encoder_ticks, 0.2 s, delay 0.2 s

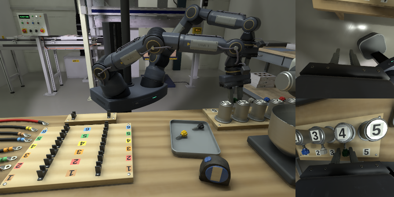R joints -29 71 7 33 -30 75 71, 647 96 920, 23 4 -97, -55 -82 -16, 26. L joints 0 32 -9 64 -15 82 -40, 550 330 996, 0 0 -100, -56 -83 0, 31. Torso joints 445. Camera 915 -627 1231, -69 59 -41, 65 76 1
1719,2856,2131,2427,1706,2902,2861,26,2045,2415,1942,2775,1877,2976,1595,31,445

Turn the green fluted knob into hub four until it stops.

1731,2856,2125,2488,1704,2837,2877,25,2044,2414,1942,2776,1876,2976,1597,31,445
